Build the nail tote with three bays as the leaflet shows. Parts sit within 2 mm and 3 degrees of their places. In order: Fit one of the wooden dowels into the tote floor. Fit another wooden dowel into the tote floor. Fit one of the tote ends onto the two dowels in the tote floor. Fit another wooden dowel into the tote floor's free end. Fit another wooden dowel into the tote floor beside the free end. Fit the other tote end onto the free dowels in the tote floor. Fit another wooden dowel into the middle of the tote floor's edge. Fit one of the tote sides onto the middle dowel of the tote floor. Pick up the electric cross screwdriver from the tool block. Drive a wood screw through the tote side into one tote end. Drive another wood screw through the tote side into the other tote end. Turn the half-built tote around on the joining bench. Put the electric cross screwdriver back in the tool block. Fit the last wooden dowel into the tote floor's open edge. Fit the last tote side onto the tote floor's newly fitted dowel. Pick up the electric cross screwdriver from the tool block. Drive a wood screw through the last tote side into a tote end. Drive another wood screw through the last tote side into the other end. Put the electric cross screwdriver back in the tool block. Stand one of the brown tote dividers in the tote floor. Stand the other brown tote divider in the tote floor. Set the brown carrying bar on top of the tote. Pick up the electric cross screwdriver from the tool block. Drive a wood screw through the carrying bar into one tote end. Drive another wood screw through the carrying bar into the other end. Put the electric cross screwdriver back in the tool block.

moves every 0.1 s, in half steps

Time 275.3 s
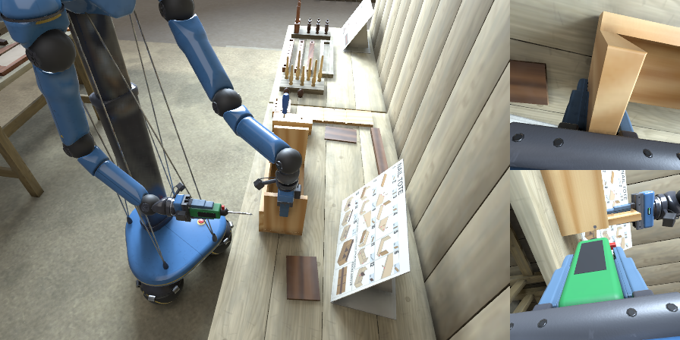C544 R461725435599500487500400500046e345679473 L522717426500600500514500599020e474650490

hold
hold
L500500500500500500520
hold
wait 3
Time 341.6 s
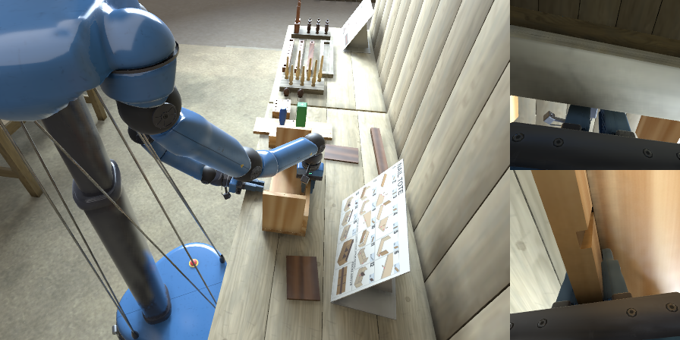C544 R548736468500600499402500518020e490653418 L506742479597513482519500598016e400671481

L510498501
R497502499 L512498500
R493504500 L511496498
R488506500499500503500 L515496498
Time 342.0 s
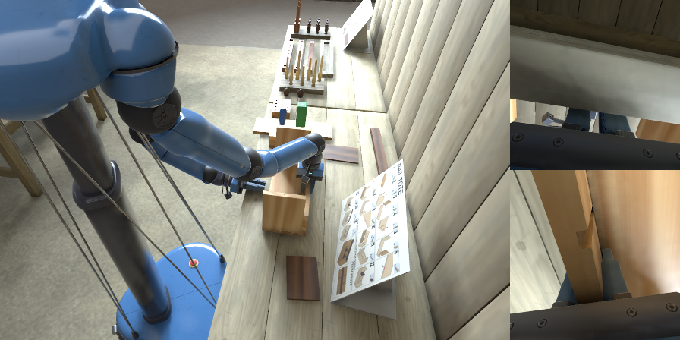C544 R548736468500600499402500518020e490653418 L508741479597514482519500598016e401671481

R483508499 L520494498501500497500
R480508498 L527494498500498496500
R476510498500500504500 L533492497
R474512499 L536490497
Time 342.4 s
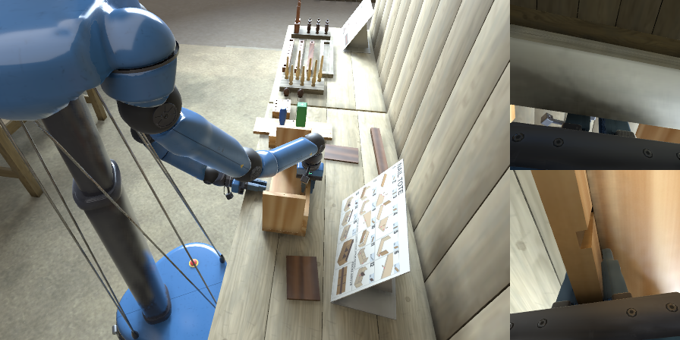C544 R548736468500600499402500518020e490654418 L509741479597513482518500598016e402671482

R469514500 L540490497
R467516499499500505500 L545488497501500495500
R464520498500500507500 L546488496
L545486497
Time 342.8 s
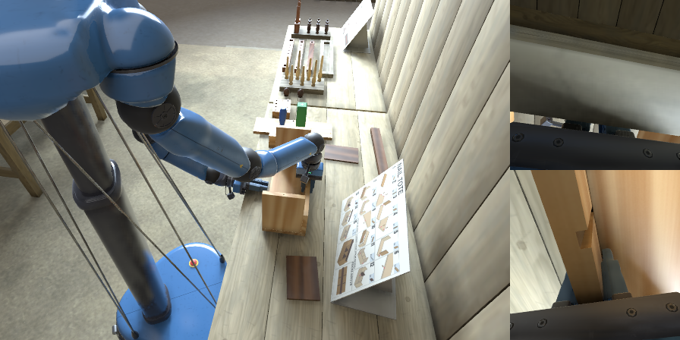C544 R548735468501600499402501518020e490654418 L510741478597513481519500598015e404671482

L543486498
hold
hold
R473516498499500505520 L531490498500498496500
R481510500500500504500 L522494498
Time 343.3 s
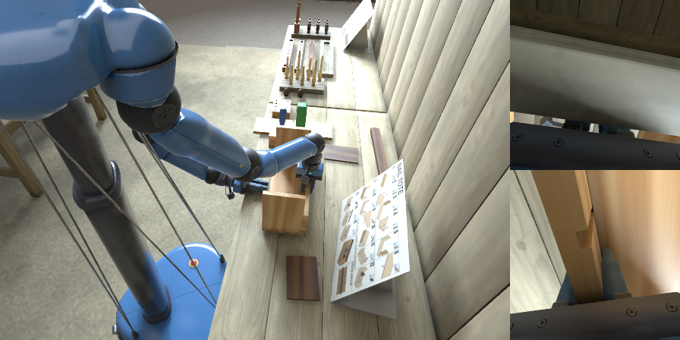C544 R548735468500600499402500518020e490654418 L510741478597513482519500598016e404671482

R490506499501500502500 L513496499501498497500
R500500500 L502500499500500500500
L489500502
L479500503
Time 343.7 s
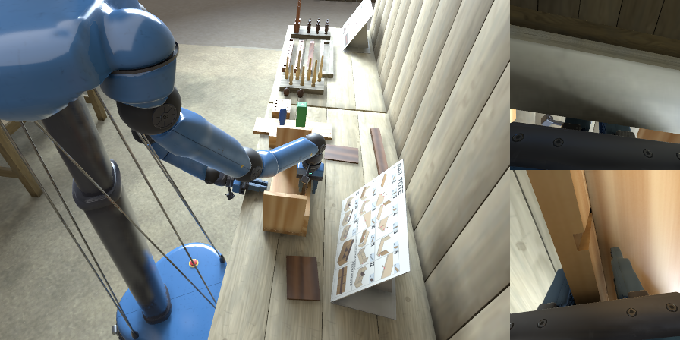C544 R548736467500600499402500518040e490653418 L509742478597513481519500598016e403671482

R500500500 L485500502
hold
hold
hold
R500466500 L489500502500500500524
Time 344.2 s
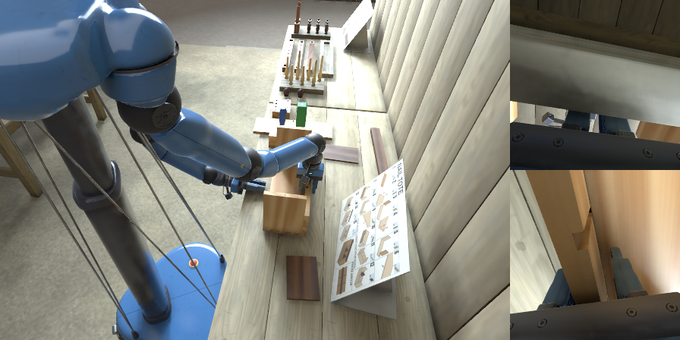C544 R548736468500600500402500518040e490653418 L508742479597513482519500598016e402671482

R500428500 L477500504
R500408500 L469498507
R497404499 L468498505
R497424499501502497500 L474498499501502502500
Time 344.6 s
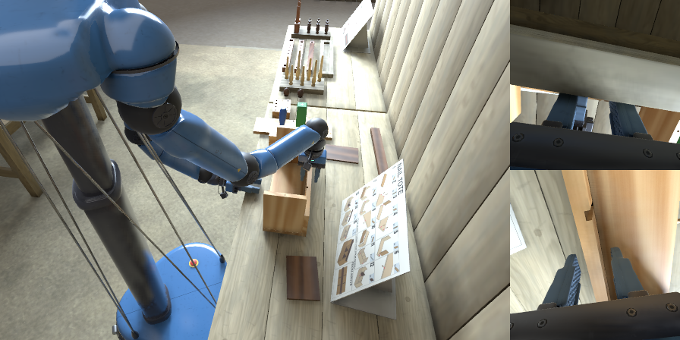C544 R548717468500600500402500518040e488656415 L502741480597513481519500598040e397670480

R499450498504504495500 L483494491502506503500
R499460494510508489500 L483484475502514508500
R496454486518514483500 L478470459507522512500
R491444470523518479500 L476456461515524517500
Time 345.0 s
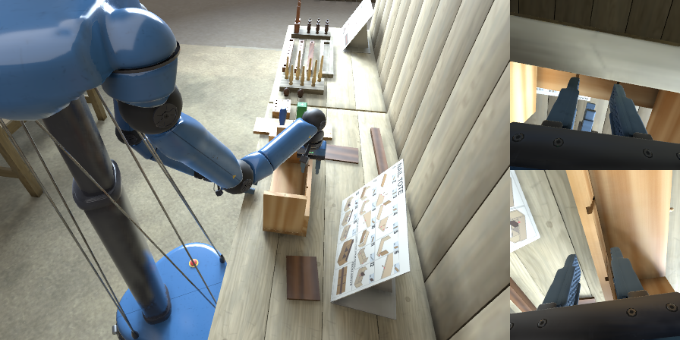C544 R548707467509599507403507525040e482660410 L498738475594520472529499596040e389668477

R488434456524520478500 L477446469522522517500
R486432441522522478500 L481440483527520514500
R485438428518522480500 L486438497530516515500
R484450411514524485500 L493440509534514514500
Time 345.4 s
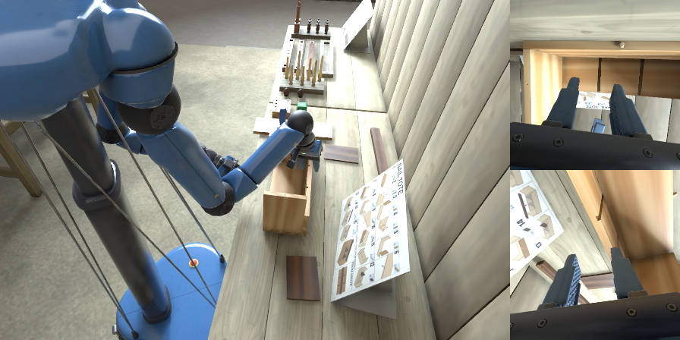C544 R545692454527594521410517541040e470668398 L494725471586537465543485589040e376664474

R480462400509528492500 L495442515539514514500
R474480390505532497500 L497448523541512518500
R465498383501534502500 L496454528540508520500
R456520384499536510500 L495460535540504520500
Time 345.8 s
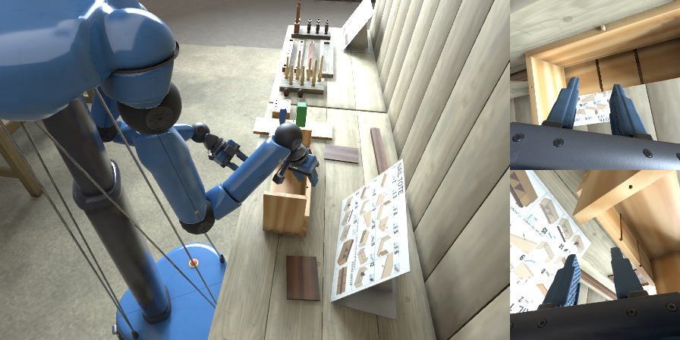C544 R539687431535592518423517561040e457671386 L493713475577557471554467577040e372661473

R450536390499538514500 L495466538538502521500
R441548398499540517500 L498468539536498521500
R433556407496542521500 L498468536532494518500
R424560415498542524500 L497466534530492515500
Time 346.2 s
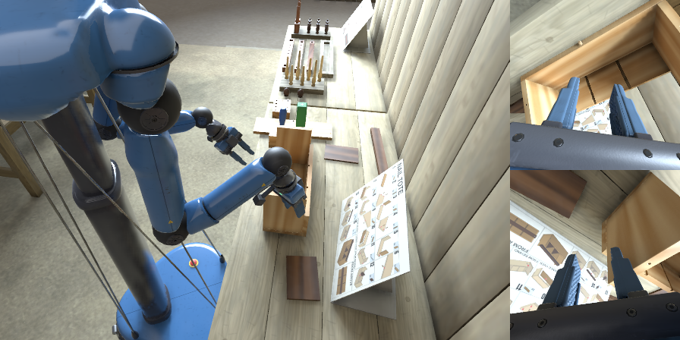C544 R526697408527596509443509581040e441671379 L492706483567574490559456568040e373662478

R421560426498542524500 L499466529526492512500
R428550445498536520500 L499470522520492509500
R442536462498526515500 L499476514515492505500
R469520479499514510500 L500488507509496504500
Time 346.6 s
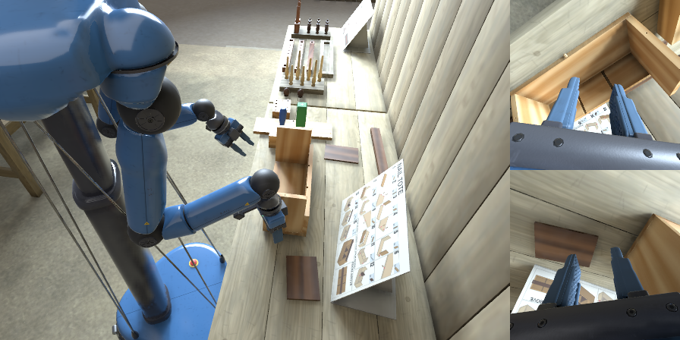C544 R511707396514599503465502594040e428669377 L491699488562578506558450564040e376664482

L501496502
hold
hold
hold
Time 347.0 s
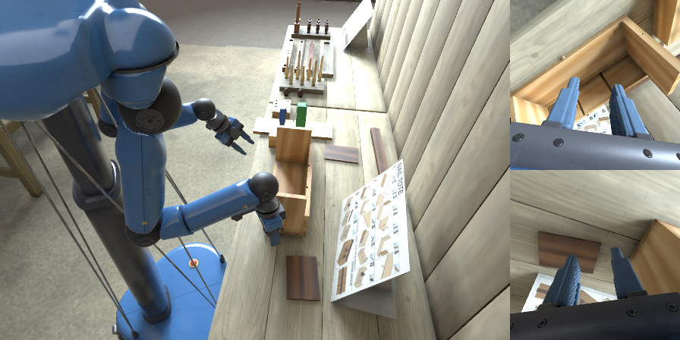C544 R510708395512599502467502594040e427669377 L491699488561579507559449563040e377664483

hold
R497500499
hold
hold
hold
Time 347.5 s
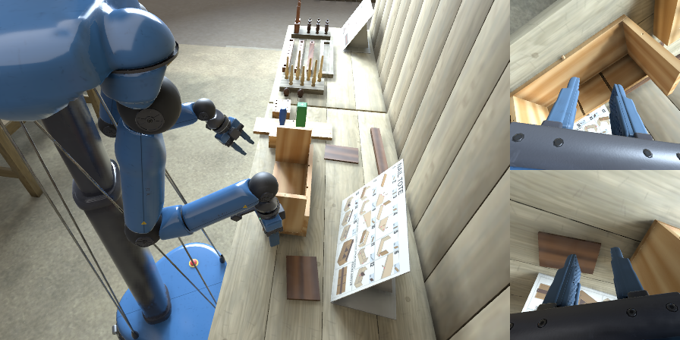C544 R510708395512599502467502594040e427669377 L491699488561579507559449563040e377664483

B499502499
B495507498
B489514496
B484522493
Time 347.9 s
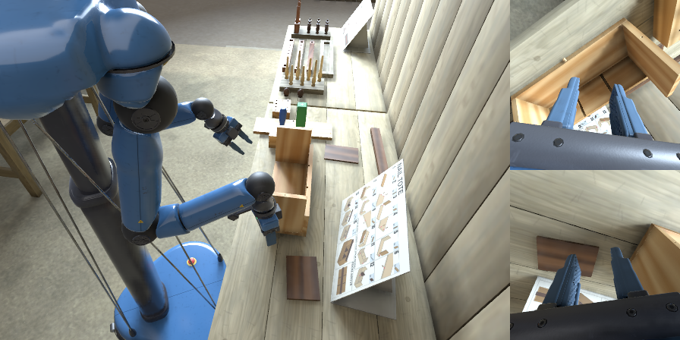C544 R506709396511599502468501595040e423669379 L489699490561579507559449563040e374664485

L493498504499500498500 B479528491
B476533490
B474535490
B474536489
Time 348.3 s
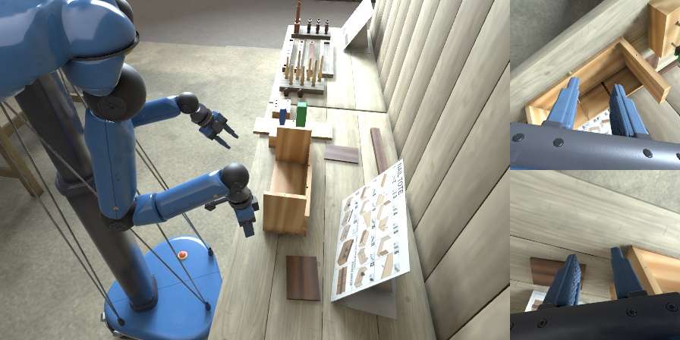C544 R489708404512599502471502596040e408669388 L474699499561579504561449561040e361664496

R502500499 B475535489
B477532490
B479528491
B483523493
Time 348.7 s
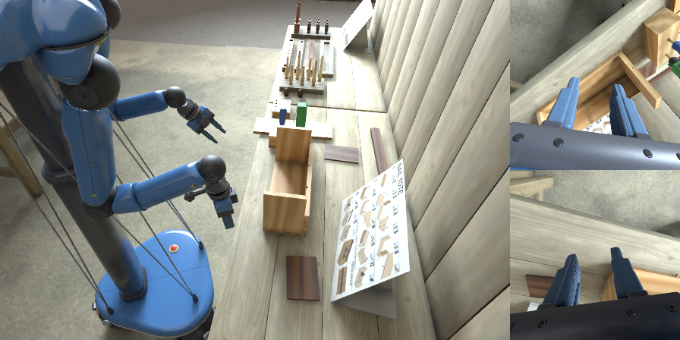C544 R474708412512599501474502596040e392669399 L463699506562579503563449559040e349664507

B488516495
B494509497
B499504498
B502506496
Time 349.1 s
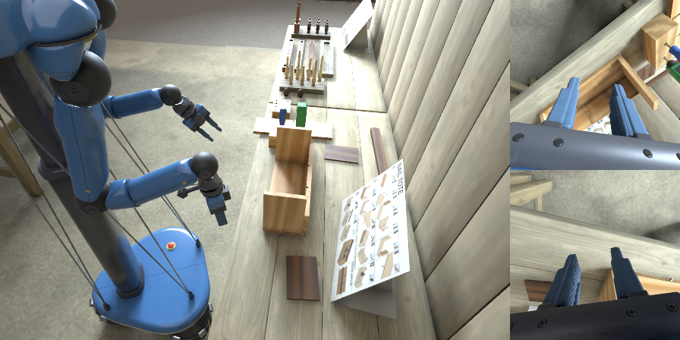C544 R471708414512599501474502597040e387669402 L460699509562579502563449558040e345664512

B504514491
B505524486
B507533482
B509541478
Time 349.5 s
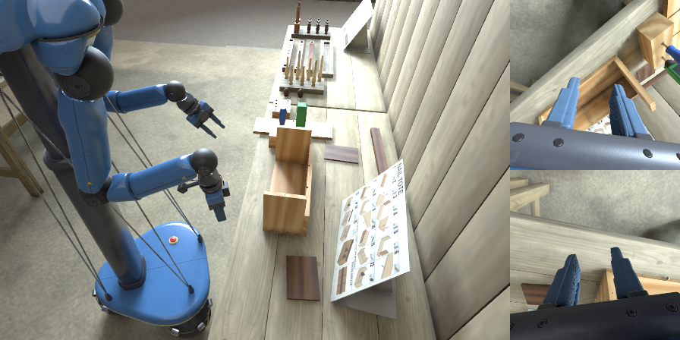C544 R469708420512599501479501598040e385669411 L463698515562579500566449555040e347664522

B511547474
B513551470
B515555467
B516559465
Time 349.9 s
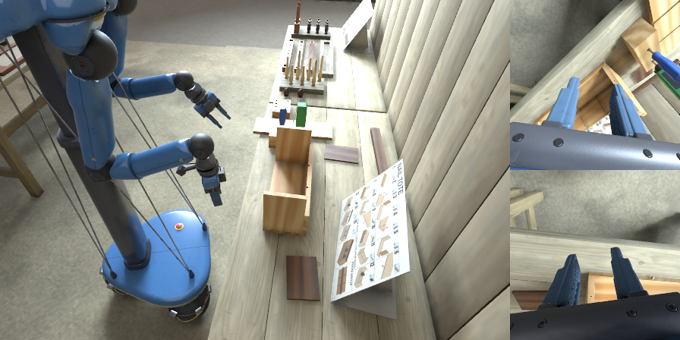C544 R466708436512599500488502599040e381669434 L468699531561579494571449549040e354664547

B516562464
B516563463
B517564463
B517563464
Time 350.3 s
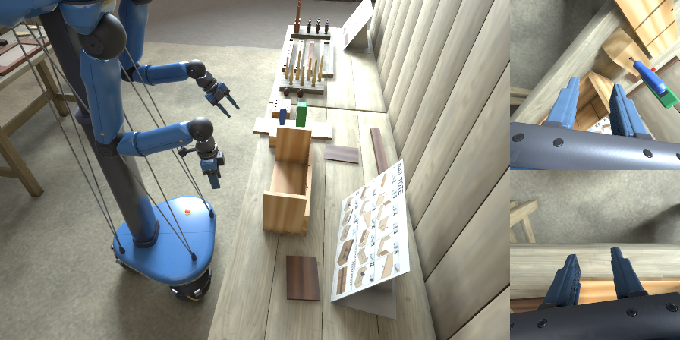C544 R463708456512599498500502600040e380669462 L477699550560579486576449541040e365664578

B516562464
B515558466
B514554468
B513550471
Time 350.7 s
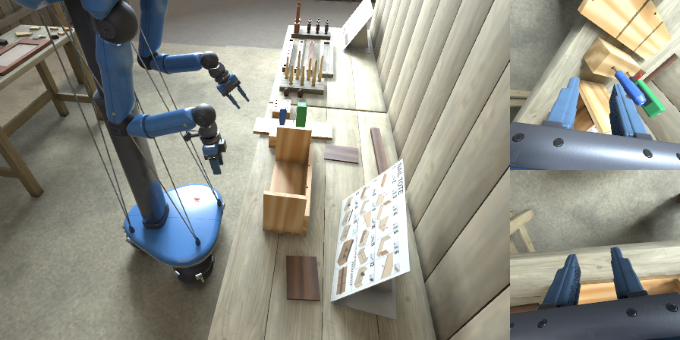C544 R464708473512599497510502599040e381669489 L487699565558579480580449533040e379664605

B511544474
B509538478
B507530482
B505522487
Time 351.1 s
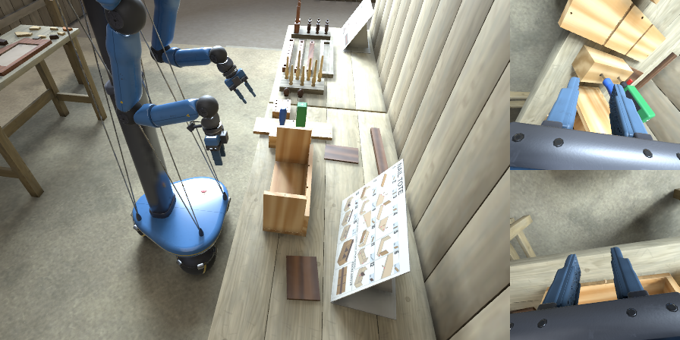C544 R465708484511599496516502599040e383669506 L494699575557579477582449528040e389664623

B503514492
B501506496
hold
hold
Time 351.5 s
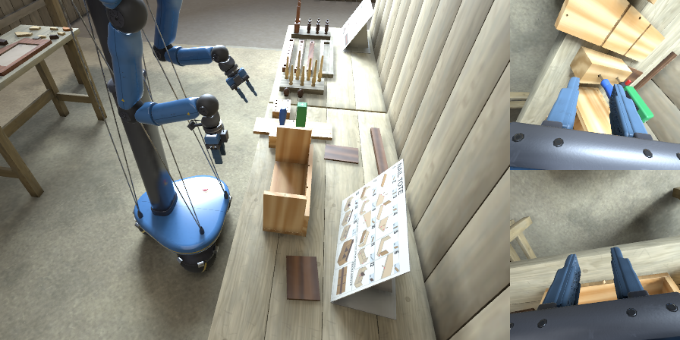C544 R465708485511599496517502598040e384669510 L495699575557579476582449527040e392664626

hold
hold
hold
L509522524509490492500
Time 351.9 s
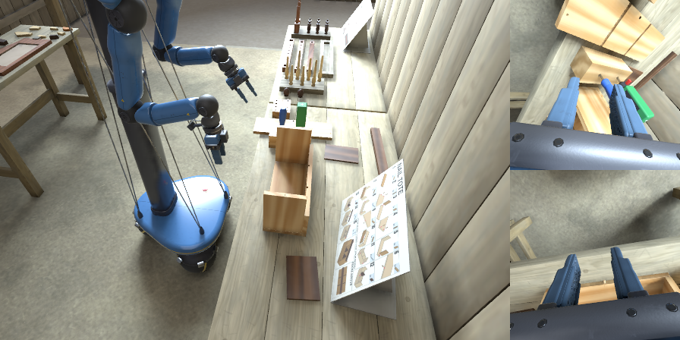C544 R465708485511599496517502598040e384669509 L495699576558579477581448527040e392664626

L519542543519478483500
L522548554523474472500
L523546560524474463500
L519544555521478459500
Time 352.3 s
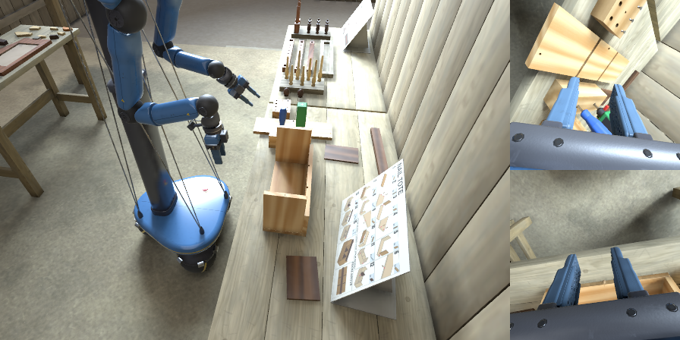C544 R465708485511599496517502599040e384669510 L500710588576565502562427530040e391662632

L514542545518486457500
L504546533517496459500
L496552523518502464500
L488558514523510467500
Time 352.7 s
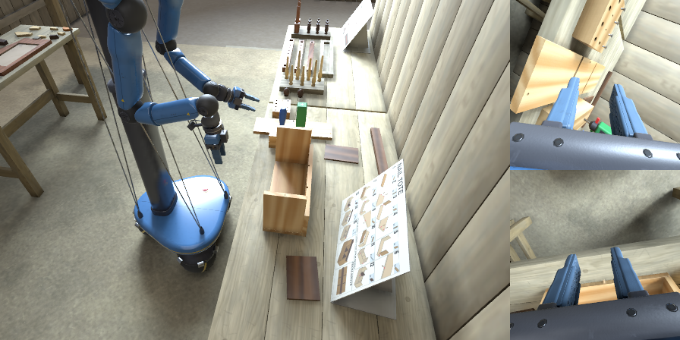C544 R465708485511599496517502598040e384669510 L500721594591540511537409520040e393662636

L483562506528516468500
L480564498526522467500
L481562489523526465500
L481558480513526469500
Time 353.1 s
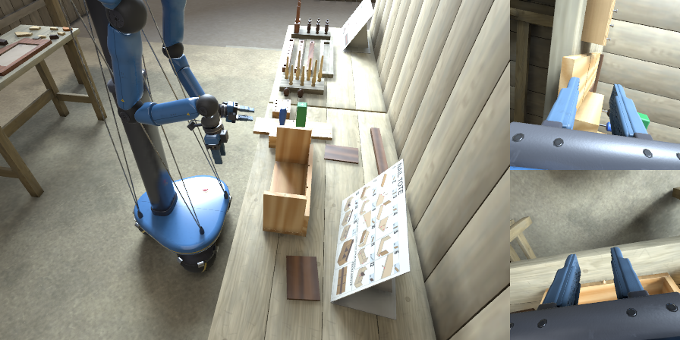C544 R465708485511599496517502598040e384669510 L496735593599514500514401498040e402666634

L485554473506524473500
L490544473498522480500
L492534477493518489500
L495522485494510494500
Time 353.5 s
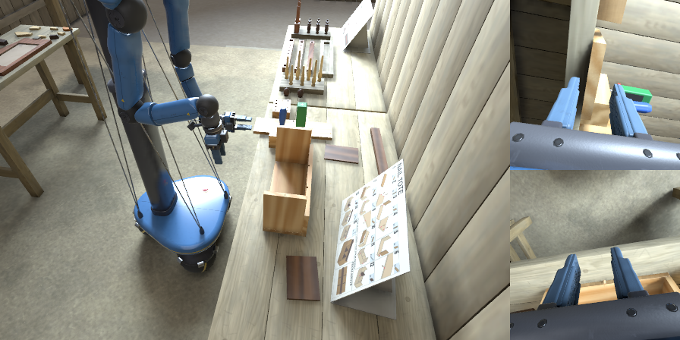C544 R465708485511599496517502598040e384669510 L494743588599500485500400500040e412670621

hold
hold
hold
L525500496499500502500
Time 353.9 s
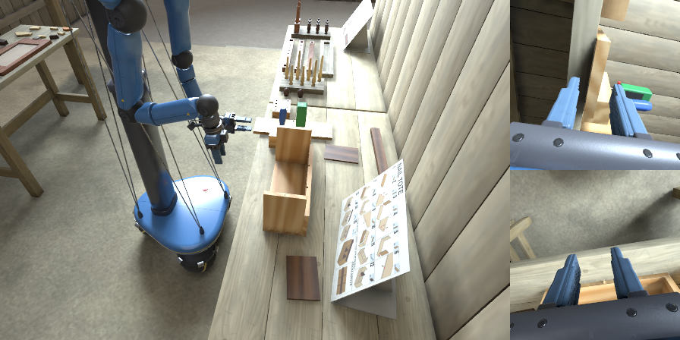C544 R465708485511599496517502598040e384669510 L494744587599500485500400500040e414671619

L552500490
L552500490501500503500
L536500493
L519500499
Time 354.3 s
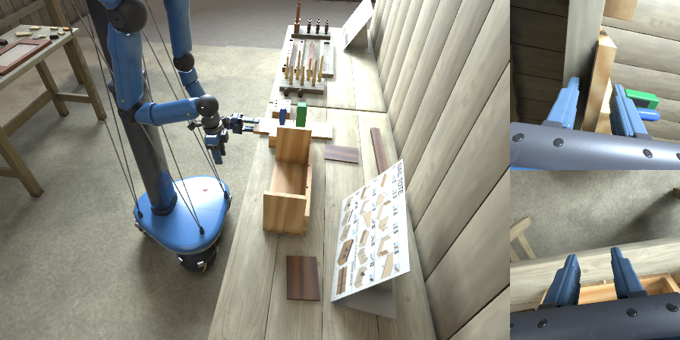C544 R465708484511599496517502598040e384669510 L504744586599501485501400500040e416671614

L506500501
hold
hold
hold
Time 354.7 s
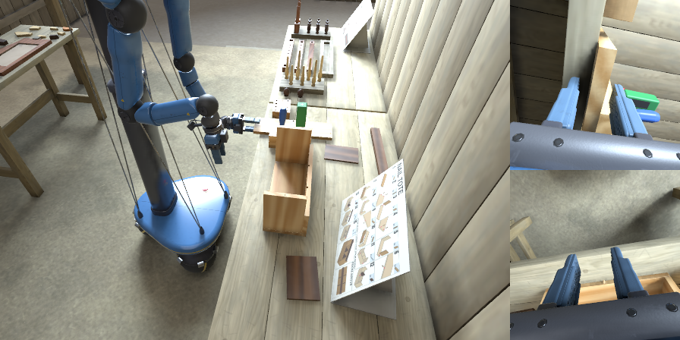C544 R465708485511599496517502598040e384669510 L505744586599501484501400500040e417671613

hold
L499500497
hold
hold
hold
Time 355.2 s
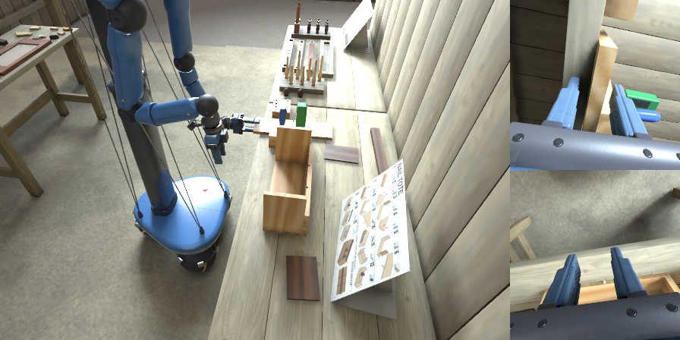C544 R465708485511599496517502598040e384669510 L504744585599501485501400500040e417671613

L500500500500500500460
hold
hold
hold
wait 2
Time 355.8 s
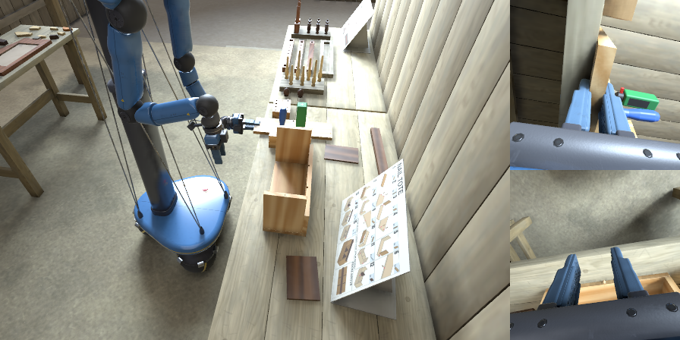C544 R465708485511599496517502598040e384669510 L505744585599501485501400500016e417671613

L500502500500500500500
hold
hold
hold
R500500500500500500506 L493474500
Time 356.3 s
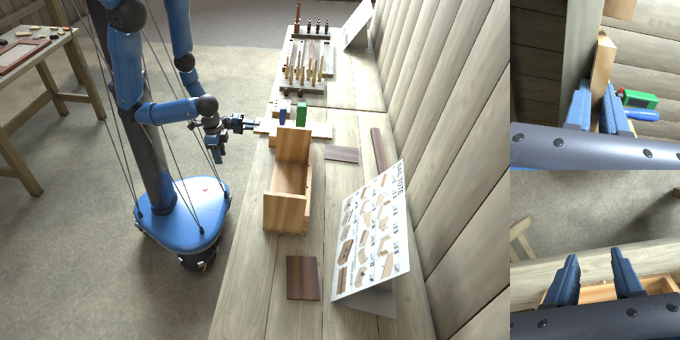C544 R465708485511599496517502598040e384669510 L504744585599500485500400500016e417671613

R505496503501500498500 L486448501497500501500
R524482518505500491500 L484430504486502492500
R546468536512502484500 L489418503474502481500
R566454550516504477500 L494404499457502478500
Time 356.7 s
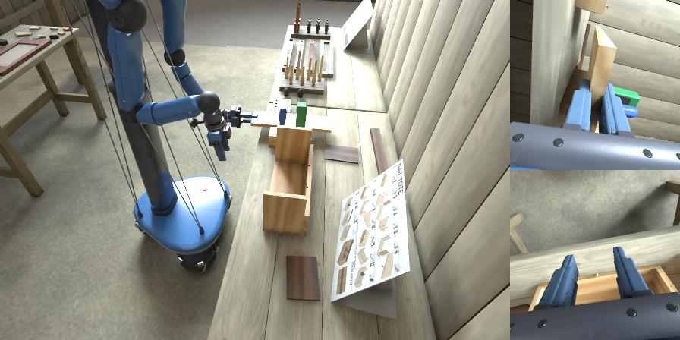C544 R470705489518598500518496598046e386669508 L502731586599497484499400510016e404669622

R580444558518504473500 L499390495443504479500
R579442559518504473500 L502384489436510479500
R575440559515504474500 L502386485435514481500
R576434560514504476500 L502392476439516481500
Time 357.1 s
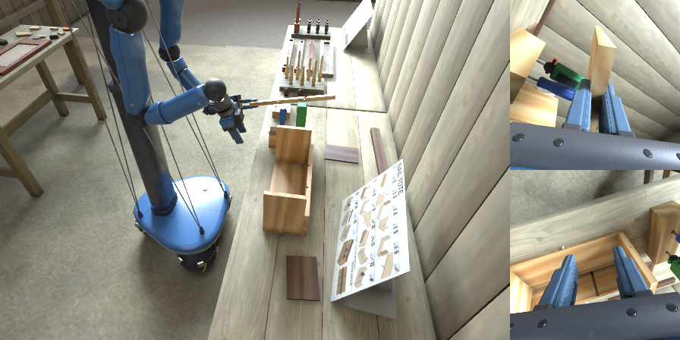C544 R487692501537592511519481596046e393671504 L502707584596478483490416553016e397666628

R581428563516504477500 L504404465448518482500
R582420561516502477500 L506426453462518483500
R581416560515500478500 L509450445474516485500
R576412560514500483500 L507464435483518486500
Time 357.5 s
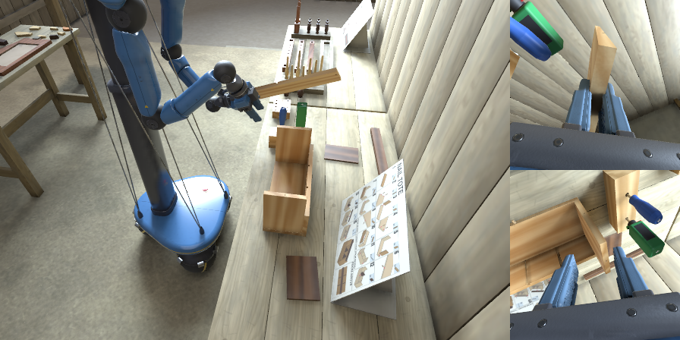C544 R505675515552583520516468593046e409672503 L503691574591463481491437577016e401667629

R571408557513500485500 L505472427487520486500
R564404553511500488500 L503472423484524488500
R557404549509500492500 L499468421479530493500
R545418538506502494500 L495468428477530496500
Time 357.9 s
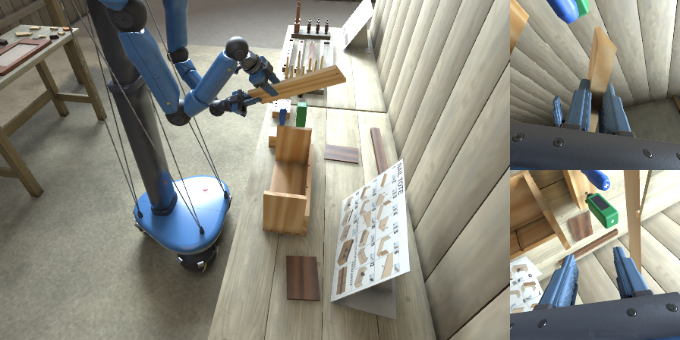C544 R520655527559577527513459590046e431668506 L504685558583455469503448585016e409669625

R532438525505502496500 L494472446478526499500
R515466513 L496482470485516498500
hold
R497498501
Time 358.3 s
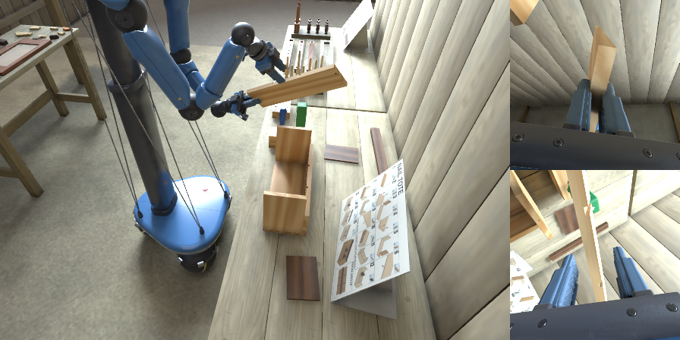C544 R524646531560575527513457589046e440665508 L504682550580452463515457589016e411670624

L497496501
L497496501499500495500
hold
R511516502499502502500
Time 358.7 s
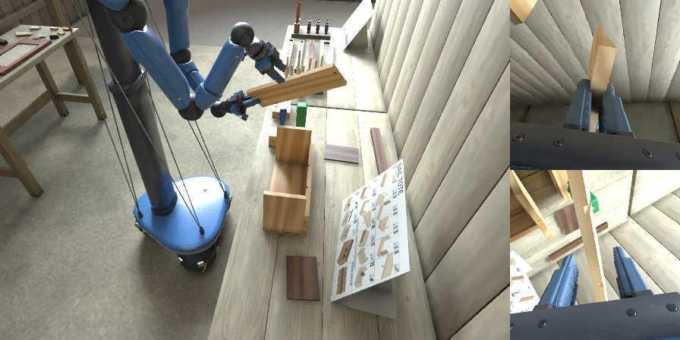C544 R524646531560575528513457589046e440665508 L503682550579451463515457589016e411670624

R531542506501502505500
R548564514 L500496500499500495500
R557574521 L500496500
R551568524
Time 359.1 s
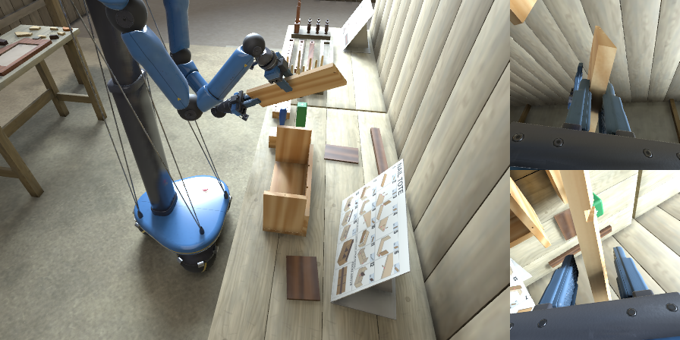C544 R534659533558576528515456589046e439665508 L503682550579451463514456589016e411670623

R536548518
R520526509 L497496501498500496500
R507508504
hold
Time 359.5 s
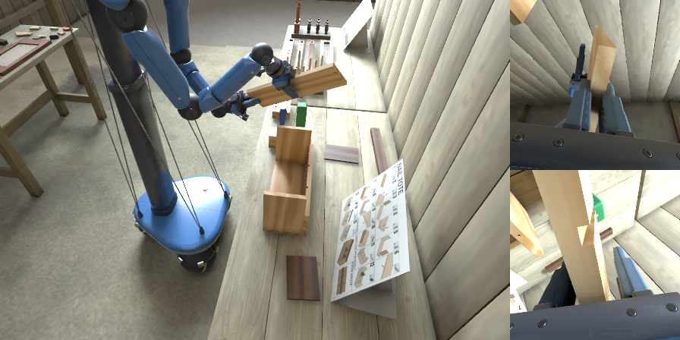C544 R539666536559576528515456589046e439665509 L503682550579451463514457589016e411670623

hold
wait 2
R500500500500500500460
R498500499500500500460
R497498501500500500460
